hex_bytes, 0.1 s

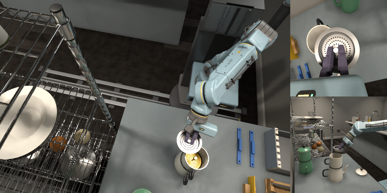R 164 695 172, -26 73 -63, -92 2 39, 11. Camera 918, 0 89 45, 100 0 0

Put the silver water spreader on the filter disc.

8147D3816800800800FF2
